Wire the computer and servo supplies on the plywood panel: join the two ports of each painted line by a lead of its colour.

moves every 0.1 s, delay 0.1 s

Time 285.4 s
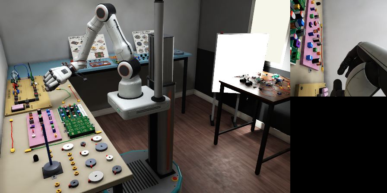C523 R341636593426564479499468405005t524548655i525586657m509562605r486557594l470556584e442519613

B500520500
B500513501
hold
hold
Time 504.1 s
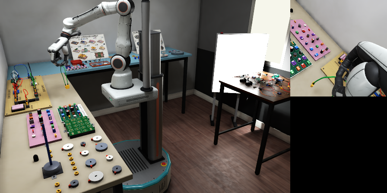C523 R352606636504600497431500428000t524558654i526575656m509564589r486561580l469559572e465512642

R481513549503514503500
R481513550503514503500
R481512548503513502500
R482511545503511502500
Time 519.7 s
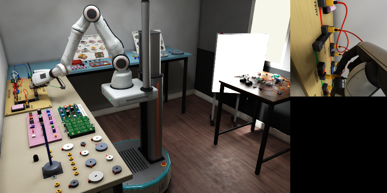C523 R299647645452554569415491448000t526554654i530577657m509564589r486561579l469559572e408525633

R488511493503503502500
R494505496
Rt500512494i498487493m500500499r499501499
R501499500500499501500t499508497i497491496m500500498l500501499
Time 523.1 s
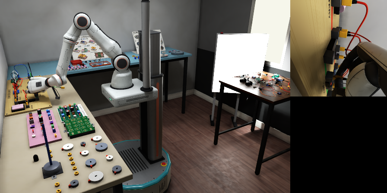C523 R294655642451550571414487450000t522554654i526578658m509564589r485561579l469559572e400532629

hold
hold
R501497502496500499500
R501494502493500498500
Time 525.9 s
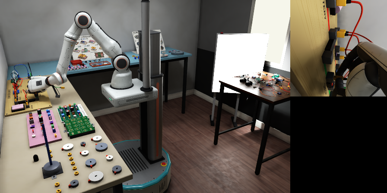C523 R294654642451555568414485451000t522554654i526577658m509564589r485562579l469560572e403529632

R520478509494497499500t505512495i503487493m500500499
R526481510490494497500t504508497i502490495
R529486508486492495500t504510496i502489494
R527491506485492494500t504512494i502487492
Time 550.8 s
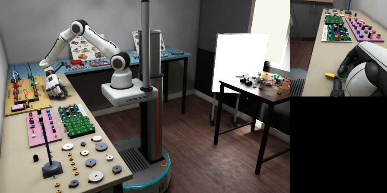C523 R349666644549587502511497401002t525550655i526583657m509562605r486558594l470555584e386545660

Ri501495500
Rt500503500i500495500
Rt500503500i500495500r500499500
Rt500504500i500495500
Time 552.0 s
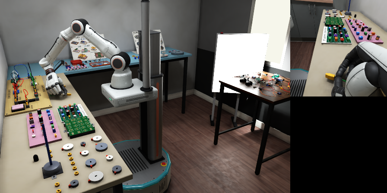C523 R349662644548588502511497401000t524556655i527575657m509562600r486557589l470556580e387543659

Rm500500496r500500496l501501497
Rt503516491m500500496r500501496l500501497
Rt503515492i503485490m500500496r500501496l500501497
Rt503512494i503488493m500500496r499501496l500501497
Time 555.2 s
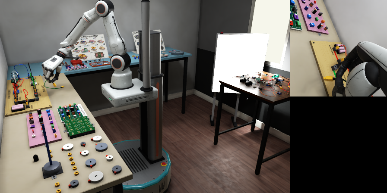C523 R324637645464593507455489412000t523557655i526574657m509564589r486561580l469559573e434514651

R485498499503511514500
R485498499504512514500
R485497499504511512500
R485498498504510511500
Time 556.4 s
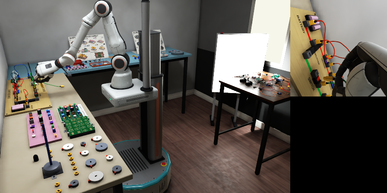C523 R305637644442571540427477435000t523557655i527574657m509564589r486561580l469559573e429515645

R482510494506510507500
R481515492506510506500
R482517492505508504500
R487515493503505503500
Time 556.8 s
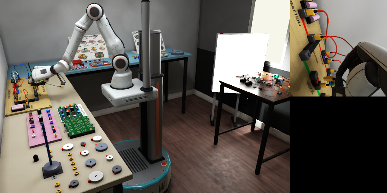C523 R297644642445564553420476445000t523557655i527574657m509564589r486561580l469559573e415521639

R492509495502502502500
R497504498
hold
hold
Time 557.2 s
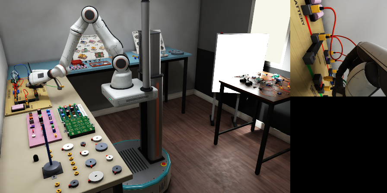C523 R295646641444562555420476445000t523557655i527574657m509564589r486561580l469559573e411523637

hold
R499499499500504500500
R499500499501508500500
R499501499502509499500
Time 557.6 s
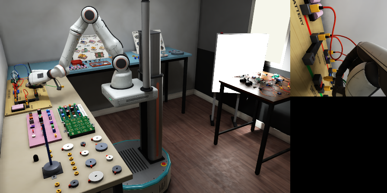C523 R295646641448562558417476450000t523557655i527574657m509564589r486561580l469559573e410524636

R499501500502509499500
R499500500501510499500
R500501499501509499500
R500501499501506499500
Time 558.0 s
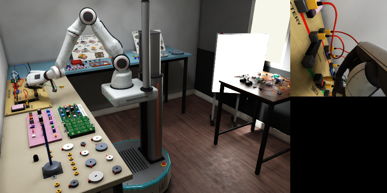C523 R295647641458562566410479462000t523557655i527574657m509564589r486561580l469559573e408525632

R501502500501502500500
R501503501
R501504501
hold
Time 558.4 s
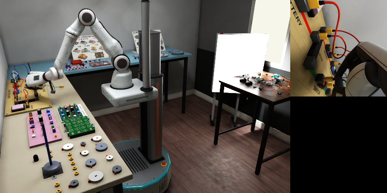C523 R295648641459562567409479463000t523557655i527574657m509564589r486561580l469559573e407526631

hold
Rt502508496i502491495r499500500
Rt502505498i501494497m500500502r500499502l501500501
Rt502504498i501496497m500499505r500498504l501499503
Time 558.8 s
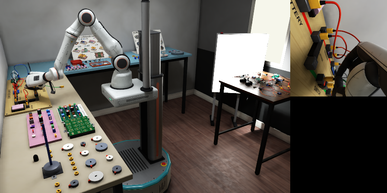C523 R295649641458562567409479463000t524557655i527574657m509564590r486561580l469559573e407527631

R501499500t501504498m500499506r500498505l501498504
R501497500i501495497m500499505l501498504
Rt502505498r500499502
R501498500i501494497
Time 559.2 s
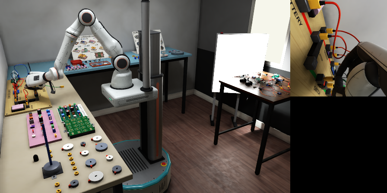C523 R295648641459562567409479463000t524557655i527574657m509562596r486559585l470557578e407526631

R501500500t502506497i501493496l500501500
R501501500t501507497m500500499r500501499l500501499
R501502500i501492495m500500498r500501498
Rt502508496l501501498
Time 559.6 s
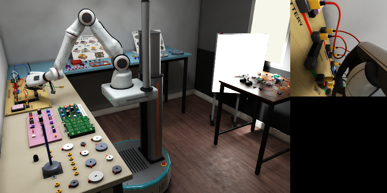C523 R295649640458562567409479463000t523557655i526574657m510562595r486559584l469557577e407527631

Rm500501498r500500498
Rt502505498i501495497m500500499r500500499l501500500
Rt502504498m500500502r500500501l500499502
Rm499499503r500499503
Rm499500503l501499502
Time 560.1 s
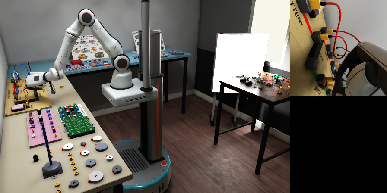C523 R295649640458562567409479463000t523557655i527574657m509562596r486559586l469557577e407527631

R502501502t502505498m500500502l501500502
R502501503t502506498i501494497
R500501502t502504498i501495497m500500502r499500501
R499501501
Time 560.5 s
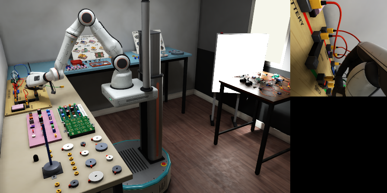C523 R295649641458562567410479463000t523557655i526574657m509562597r486558587l470557579e406527631

R500502501m500500502r500500502l500499501
R503502502
R502502501
R499502500
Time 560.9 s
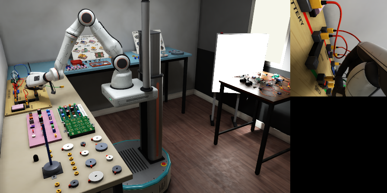C523 R295649641458562567410479463000t523557654i527574657m510562599r486558588l469556580e406527631

R499501501
R501501502
R502501502
hold
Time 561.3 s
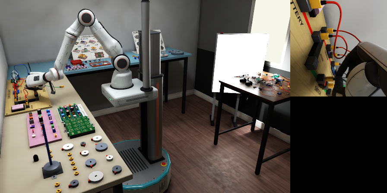C523 R295649641458562567410479463000t523557654i527574657m510562599r486558589l469556580e406527631

hold
R503502502
hold
R501502501
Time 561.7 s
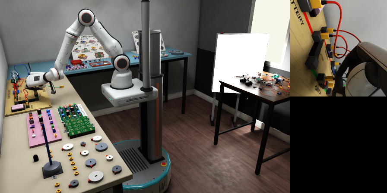C523 R295649641458562567410479463000t523557654i527574657m510562599r486558589l469556580e406527631

R499502500
R501503501
R503503502
R501503502
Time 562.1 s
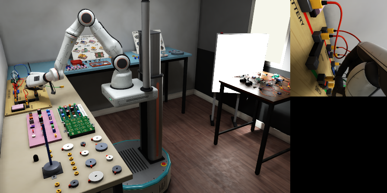C523 R295649641458562567410479463000t523557654i527574657m510562599r486558589l469556580e406527631

R499502500
R500502500
R502502501
R502502502t502505498i501494497
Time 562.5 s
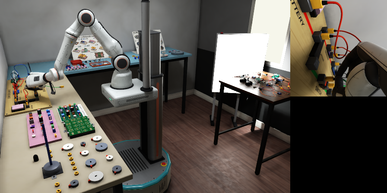C523 R295649641458562567410479463000t523557654i527574657m510562599r486558589l469556580e406527631

Rt502504499i501495498
hold
hold
R503503502
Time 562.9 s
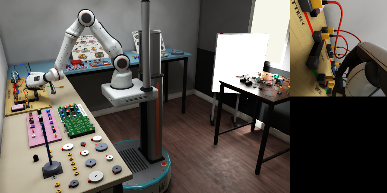C523 R295649641458561567410479463000t523557655i527574657m509562599r486558589l469556580e406527631

hold
R501503501
R499503499
R501504500
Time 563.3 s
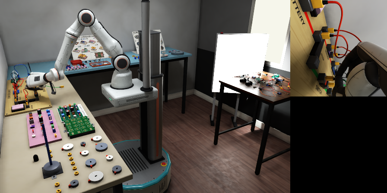C523 R295650641458561567410479463000t523557655i527574657m509562599r486558589l469556580e406527631

R503504502
R502503502
R499502500
R500502501
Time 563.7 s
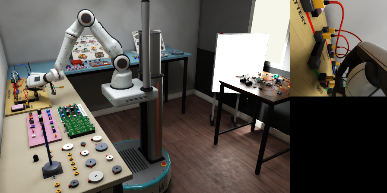C523 R295650641458562567410479463000t523557655i527574657m509562599r486558589l469556580e405527630

R503502502
R502503502
R499503500
R500503500
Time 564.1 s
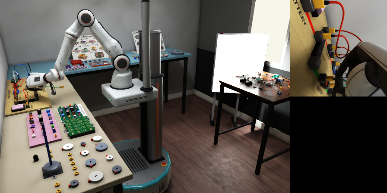C523 R295650641458561567410479463000t523557655i527574657m509562599r486558589l469556580e405527630

R502503501
hold
hold
hold
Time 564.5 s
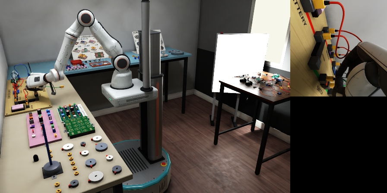C523 R295650641458561567410479463000t523557655i527574657m509562599r486558589l469556580e405527630

hold
hold
hold
hold
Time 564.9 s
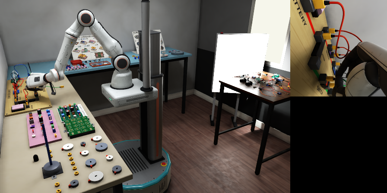C523 R295650641458561567410479463000t523557655i527574657m509562599r486558589l469556580e405527630

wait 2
R501501500t501503498i500496497m499500501l501500501
R500500500t501498499i500502498m499500503r500499502l501500502
R500500499t501492500i499509499r500500503l501500502
Rt501491501i499511500m500500503l500500503
R501498500500500501500t500493501m500500503r500500503
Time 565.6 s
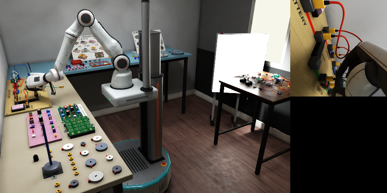C523 R295651640459562567409479463000t524552654i526579656m509562602r486558591l470556582e405527630

Rt500497500m500500503l500500502
Rr500499502
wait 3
R501500501
hold
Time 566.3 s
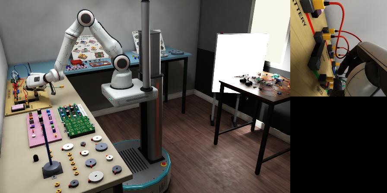C523 R295650640458561567410479463005t524548655i526585657m509562605r486557594l470556584e405527630

hold
R501499501
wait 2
R506492496498495500500t500499500i499501500
R512485493496491499500
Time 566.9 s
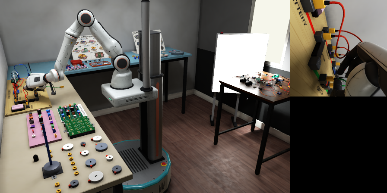C523 R296650640456562565411478461005t524548654i525586657m509562605r486557594l470556584e407526631

R516482496495487499500
R516485501495484498500
R514489504496484497500
R512491504497484496500
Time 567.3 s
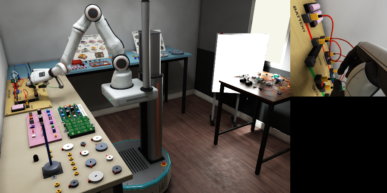C523 R302643638445567551421478443006t524547654i525586657m509562605r486557594l470556584e419519639

R510492503497485496500
R509493504498486496500
R508493505499486496500
R508494505499487495500
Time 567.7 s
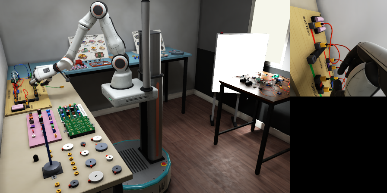C523 R305640639439570537434481427006t524547654i525586657m509562605r486557594l470556584e426516644

R508494505499487495500
R507494504500487495500
R507494505500487495500
R507494505500487495500
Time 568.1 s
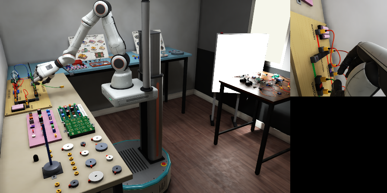C523 R308638640438574526448486416006t524547654i525586657m509562605r486557594l470556584e430515647

R507494505500486494500
R507493505500486493500
R508492506501485492500
R509491507501484491500
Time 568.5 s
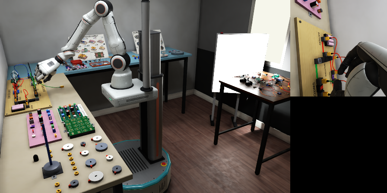C523 R312635642441580512470492405006t524547654i525586657m509562605r486557594l470556584e431515650

R509491507501484489500
R510490507502485489500
R513488508502485489500
R518485509502487490500
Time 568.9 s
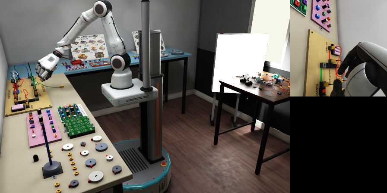C523 R316632644451587503489498401006t524547654i525586657m509562605r486557594l470556584e429516652

R518485510502490492500
R511490506
R504497502
R501500500500500499500
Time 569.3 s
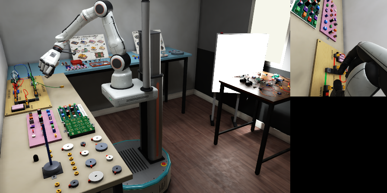C523 R321628647457590501498500400006t524547654i525586657m509562605r486557594l470556584e430515653

hold
B500498500
B500489500
B500475500
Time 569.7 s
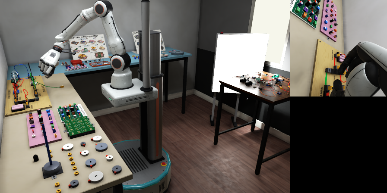C523 R320628649457590501498500400006t524547654i525586657m509562605r486557594l470556584e429515654

B500461500
B501450500
B501444500
B500444500
